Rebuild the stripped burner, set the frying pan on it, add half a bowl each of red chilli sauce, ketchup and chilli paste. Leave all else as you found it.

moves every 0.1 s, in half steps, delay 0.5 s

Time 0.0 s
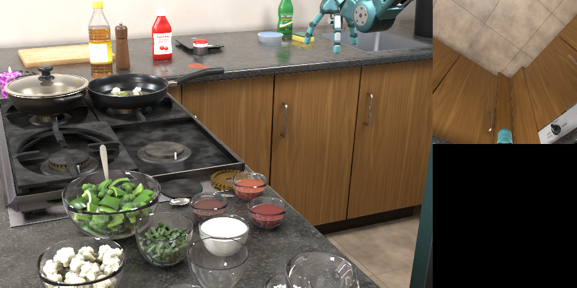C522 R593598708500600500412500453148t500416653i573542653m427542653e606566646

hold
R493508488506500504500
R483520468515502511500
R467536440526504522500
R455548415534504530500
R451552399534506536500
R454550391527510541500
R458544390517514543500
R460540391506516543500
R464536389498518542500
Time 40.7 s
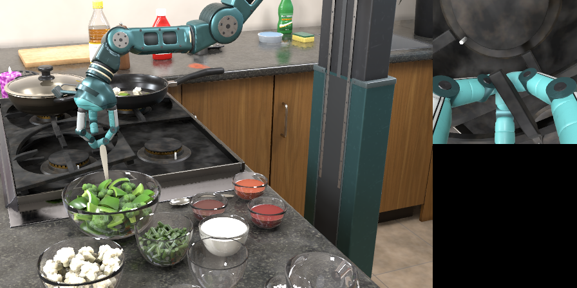C522 R432631579496600498562503578000t500493648i506503648m496502647e506568621

R484446498497500508500t500504500m496502501
R487452501498500505500t500506500
R492466501500500504500t500505500
R495464504t500509494i486492492m514492492
R501476504t500500499i499499500m500500501
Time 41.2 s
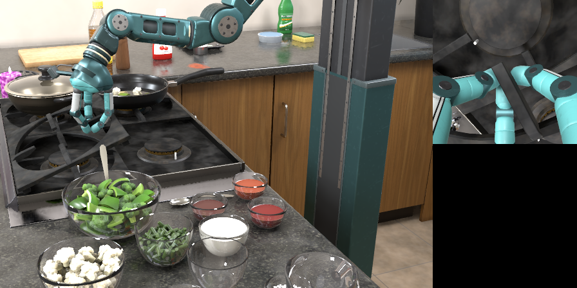C522 R429620579492600497562508578011t500488653i516509655m491505653e506568621

R503488501t500500501i498499501m502499501
Ri499499502m503499501
Ri496498500m505497500
Rt500498499i498499499m501499499
R500504500t500492499i503502499m496502499
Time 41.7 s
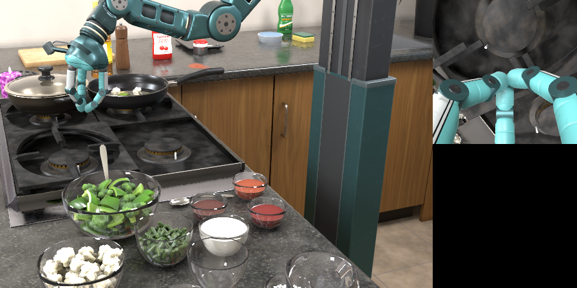C522 R426608579486599495561512578000t500495651i509505651m492505651e504567621

R503512501501500497500t500487499i508505499m491505498
R508522503502500495500t500486500i511507500m488507500
R510528503502500495500m491505500
R510532503501500493500
R510534504503500492500
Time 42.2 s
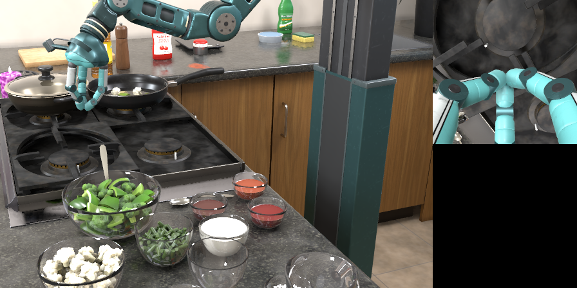C522 R426607579487599495561512578002t500492653i509505653m492505653e504567621

R510534504503500492500
R510534503501500493500
R510534503501500493500
R510532504503500492500
R510528504
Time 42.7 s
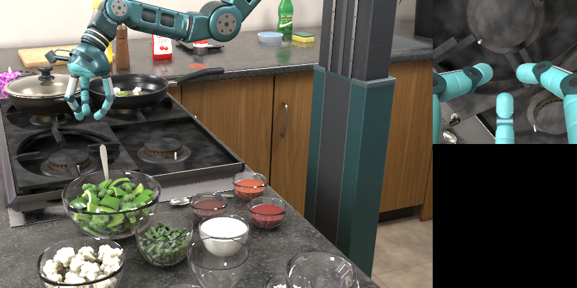C522 R429614580492600497562508578029t500477653i520511652m480511652e505567621

R505522502501500497500
R504514500501500497500
hold
hold
R500508500
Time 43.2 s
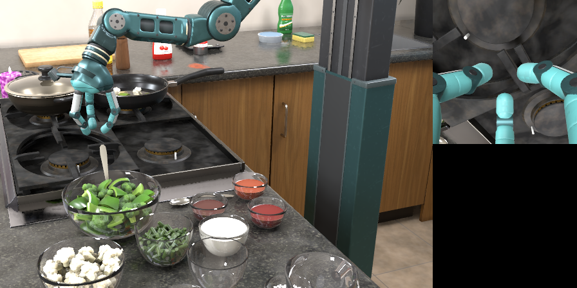C522 R431623581499600500562501578030t500477653i520512652m480512652e504567621

R500520500
R500532500
R500536500
R500530500
R501520497
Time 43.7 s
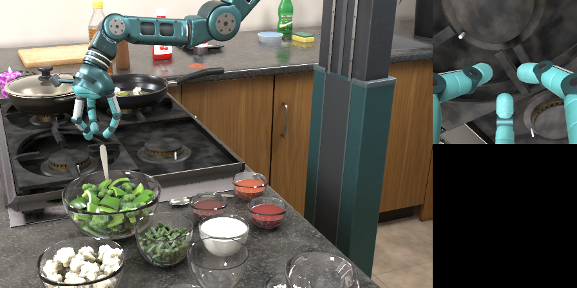C522 R432626581500600500562500578030t500477653i520512652m480512652e504567621

R502512495
R504506490
R506502487
R507500486
R507500484
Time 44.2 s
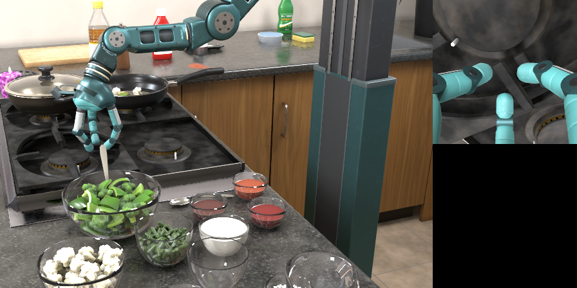C522 R432633581500600500562500578030t500477653i520512652m480512652e503566621

R507502484
R506504489i495497499
R503508492i492496498
R502512495i490494497
R501514497i489494497
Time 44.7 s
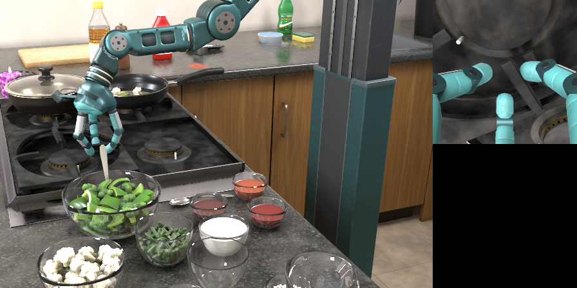C522 R433634579500600500562500578032t500477653i524514653m480512652e504566619

R501514497i488493496
R503512497i488493496
R505510496i489494497
hold
Ri492495497
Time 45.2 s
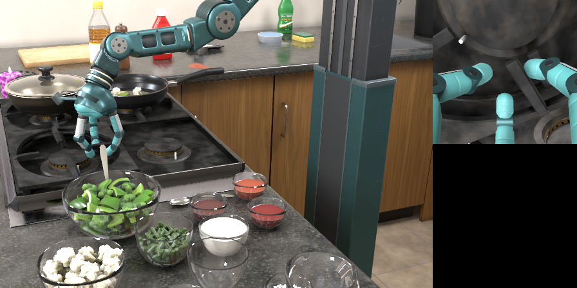C522 R433636578499600501562500578034t500477653i526515654m480512652e504565618

Rt500503500i496498498m502499500
R501498497t500509500i500500499m507496500
Rt500512500i501500500m510494500
Rt500502498i495497498m503498498
Rt500508494i482489491m512493491
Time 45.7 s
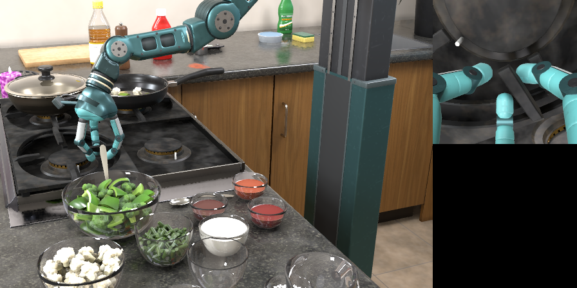C522 R434638578500600500562500578029t500477653i519511652m480511652e503565618

Rt500517487i469482479m523487480
Rt500524483i462478469m529483474
Rt500515490i468482474m522487482
Rt500517489i468482473m523487482
R498488501t500518488i473484475m524486480
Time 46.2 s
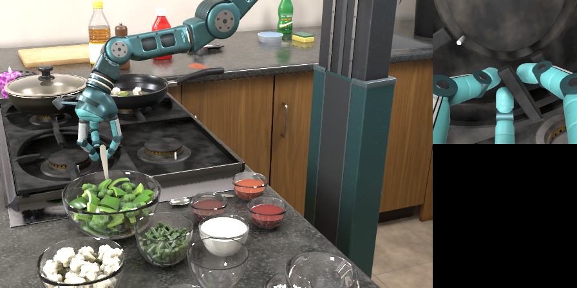C522 R434638578500600500562500578017t500486651i519511652m488507651e503565618

Rt500519488i472484475
R498490505m525486479
R497492508i472484474
R497492508t500520486i471483473
R498492505m526485478
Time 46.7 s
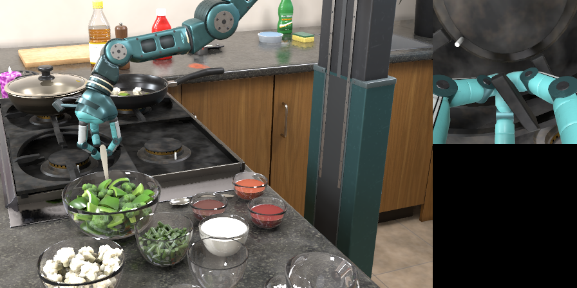C522 R434639577500600500562500578000t500494646i507504648m495503645e503565618

R500490504
Rm526485477
Rt500521486
hold
Ri470483472
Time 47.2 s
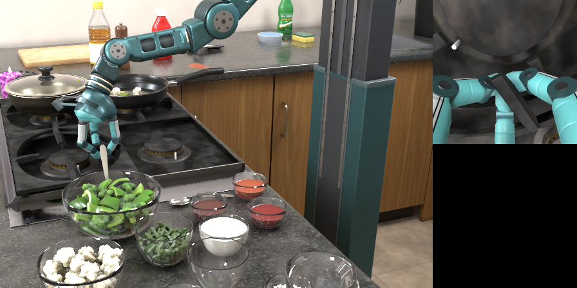C522 R433639579500600500562500578000t500494647i506504648m495503646e503565619

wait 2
R500488500m527485476
R500486500
R501480502
R501478502499500503500
R501476502
R501474502500500504500
R499464503t500522485
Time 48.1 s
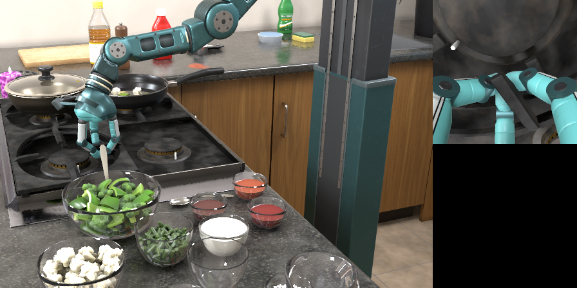C522 R433639579500600500562500578000t500494647i507504649m495503646e503565619

R499460503500500504500i470483471
R498458501
R499462503498500505500t500522484
R494460502
R494458502498500505500
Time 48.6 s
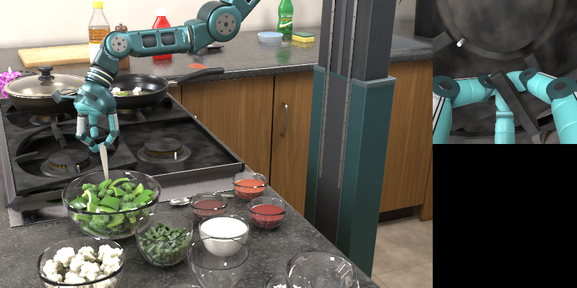C522 R433634579498600499562502578000t500494648i506504649m495503646e505567620

R491454499499500507500
R489452500497500510500t500523484
R487450499498500512500t500524483i468482469m527485475
R488454498499500513500
R494460500
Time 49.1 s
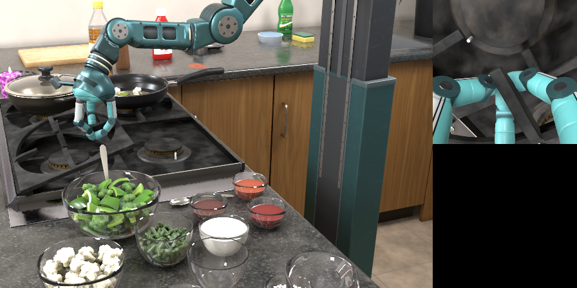C522 R431626579496600498562504579000t500493648i507504649m496502646e506568621

R496468501t500525482m527484474
Ri467481469
R501484502
Rm527484473
Rt500526482i467481468
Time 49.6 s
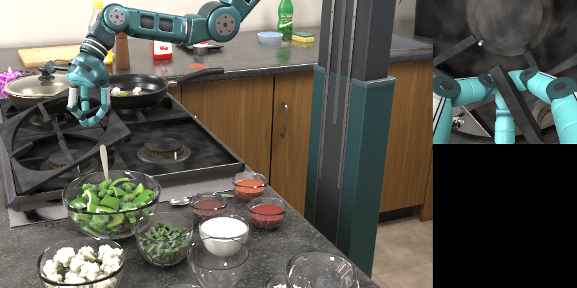C522 R428618578493600496561508578000t500493649i507504650m497502647e504567621

Rt500526481
hold
R503486503i466481467
hold
hold
R504482505m528484473
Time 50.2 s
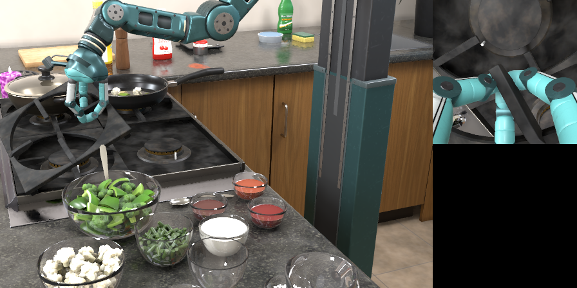C522 R427616578493600496561508578000t500493650i507504651m497502648e504566621

R504474505500502511500
R502466506
R502460506m528484472
R503456507500500511500
R503456507t500527481
R504452509
R507446508
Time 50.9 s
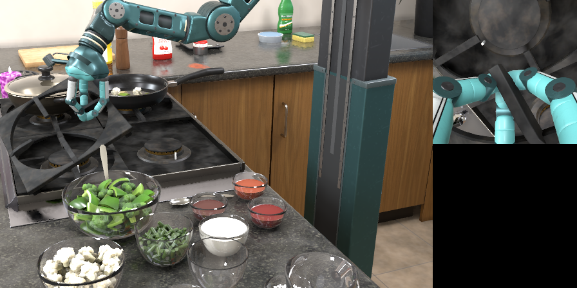C522 R428614579491600495562509578000t500493650i507504651m497502648e504567621

R508442510t500527480
R513444510
R525452514499500509500i465480467m528484472
R541460520
R559472528499500509500
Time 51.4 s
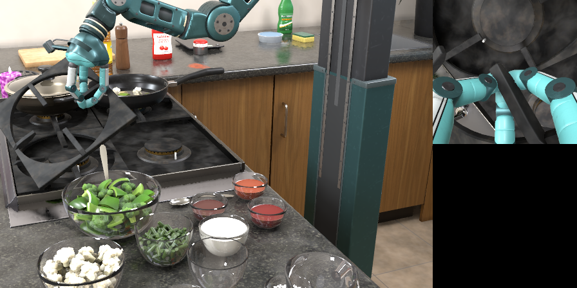C522 R428606580490599495562509578000t500493650i508504651m497502648e504567621

R571480532i465480466
R578482533497500510500
R578482533t500527480
R579484535
R579488535499500509500
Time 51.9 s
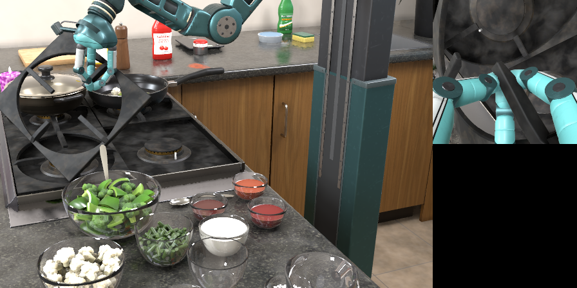C522 R433597584489599496562510578000t500493650i508505651m497502648e506569622

R578488533
R577488531
R572490529
R565496528497500508500
R557500522
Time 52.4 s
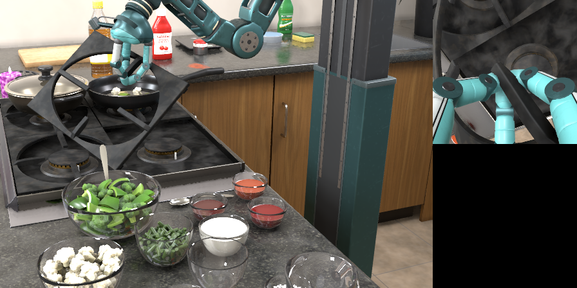C522 R453597592488599495562512578000t500493650i508505651m497502648e520579628

R549502519
R538500513
R528498510
R516494507
R506490504499500509500
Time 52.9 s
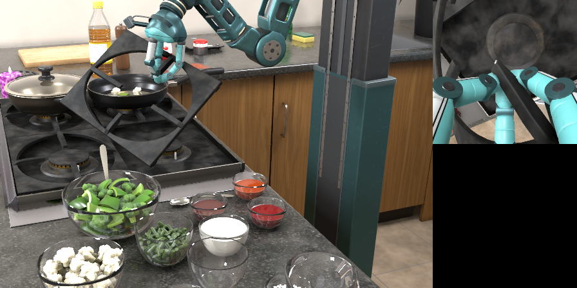C522 R471598600487599494562513578000t500493650i508505651m497502648e535586635

hold
R503488501499500509500
R504488500499498509500
hold
R504488500497500510500
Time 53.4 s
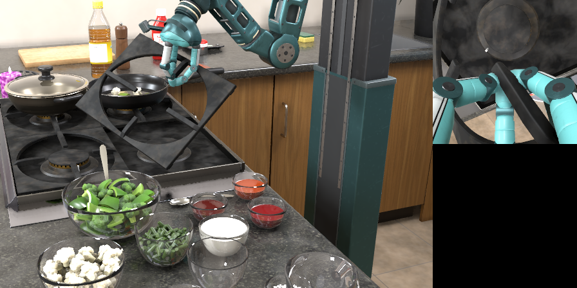C522 R478601603487599494562513578000t500493650i508505651m497502648e544588638

hold
R503488503
hold
R501490502499504507500
R501494502499506507500
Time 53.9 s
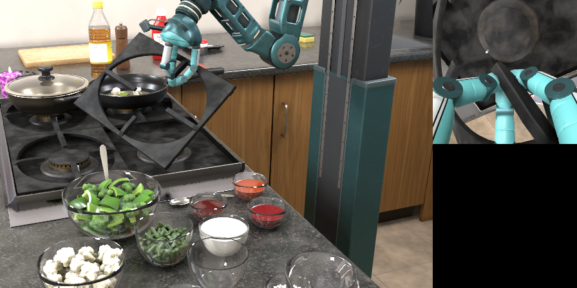C522 R478600603485599494561514578000t500493650i508505651m497502648e545588638

R501496502499510509500
R501496502499514509500
R496498501499514509500
R496504501499510507500
R499508503499506507500
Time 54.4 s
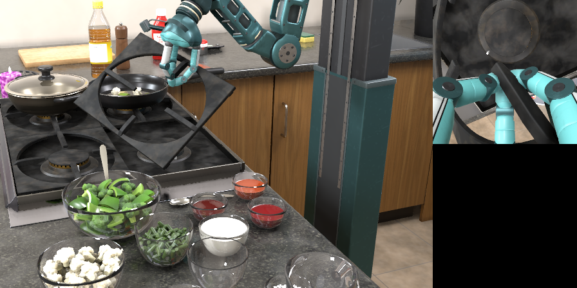C522 R477601603484599494562515577000t500493650i508505651m497502648e545589639

R501512504
R510512504
R522510506
R530508510500500506500
R534512510501498504500
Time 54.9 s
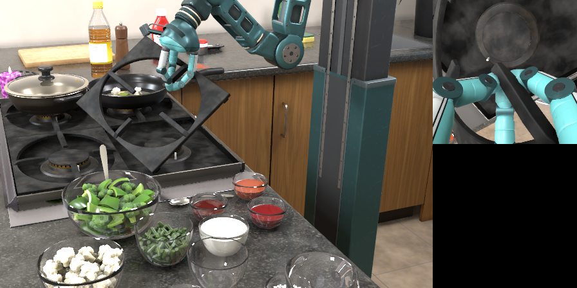C522 R476604603483598496570515570000t500493650i508505651m497502648e547589639

R534516510501496502500
R533518508501494502500
R533522506503492501500
R532524504503490501500
R529528503502488499500
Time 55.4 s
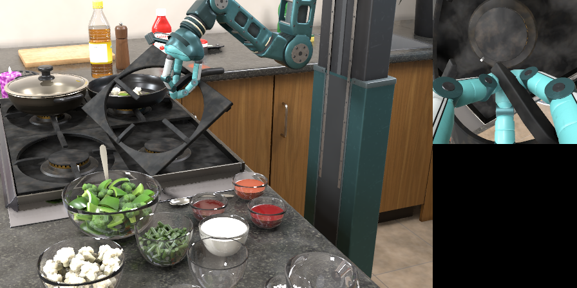C522 R479610605482598496571516569000t500493650i508505651m497502648e553589642

R527530502502486499500
R524530501502486499500
R522528500502486499500
R518522497503488501500
R514514497503490501500
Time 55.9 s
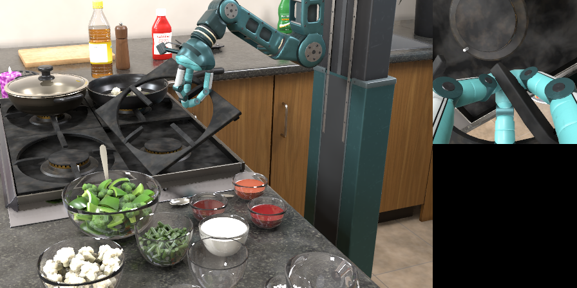C522 R486617608484599496570514570000t500493650i508505651m497502648e563589646

R509504496
hold
hold
hold
R500494494
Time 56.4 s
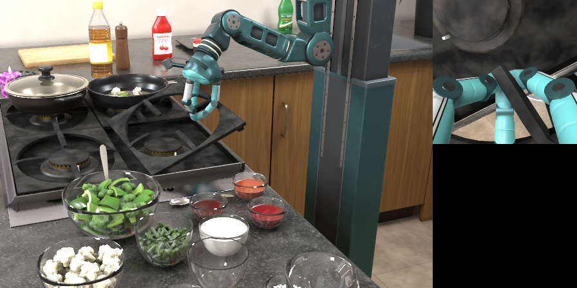C522 R491625610488599496566511575000t500493650i508504651m497502648e569589648

R494500490501498504500
R485504484503500503500
R479508480503502501500
R477508479503502501500
R480510482503500501500
R485510491504500499500
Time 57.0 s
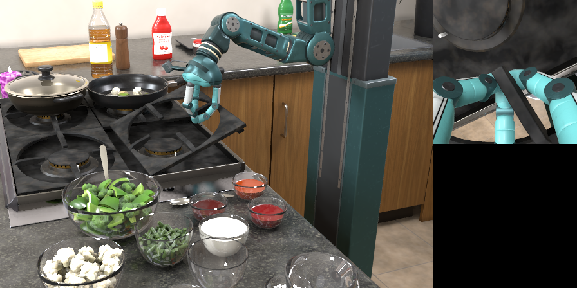C522 R491627610489599496565510575000t500493650i507504651m497502648e569589648

R490508496
R493510499501498497500
R498516501503496497500t500497502i502501501m495503504
R499520503502494495500t500500502m498501504
R501522502502494495500t500501502
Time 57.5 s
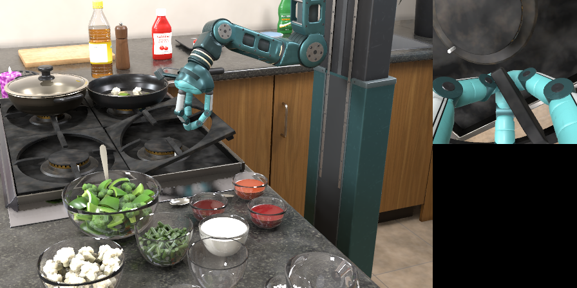C522 R487631606491600497567508574000t500493650i507504651m496502648e563589646

R504520505502496495500t500505500m497501501
R505520507503496497500t500507496i484491492m510494494
R507522508501496497500t500519488i468482479m524486482
R509526507501496497500t500528478i457475463m535480467
R509530505t500530477i455474458m536479464
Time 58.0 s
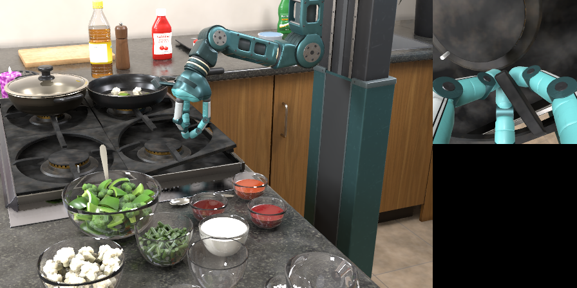C522 R486636606495600498565505576007t500490653i514508655m492505653e561589645

R509530505502498495500
R509530505t500527480i455474459
hold
hold
R508520503504498488500t500524483i458476465m532482470
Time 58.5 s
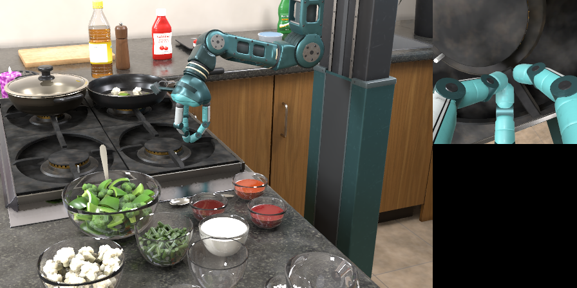C522 R486638606494600498563505578004t500495650i516509655m494503651e560589645

R505506502t500508493i474485482m516491487
R505490502t500489501i496497495m494503499
R505474502t500482503i504502498m486508502
R505464502t500484503i505503498m485509502
R507466506t500496501i503502500m493504502
R502464521499502498500t500496500i504502500m495503500
